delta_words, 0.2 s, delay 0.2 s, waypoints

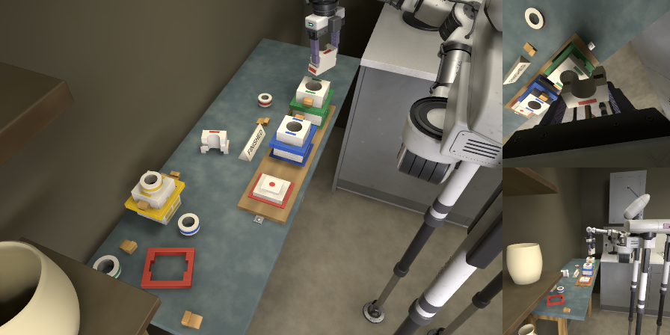R 212 612 998, 12 99 -11, 77 -2 64, 70. Base. Camera 830, 0 74 67, 100 0 0

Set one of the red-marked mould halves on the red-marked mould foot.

R left 53 down 10 near 111 tipnear 1 cw 20 close 10 B501500500
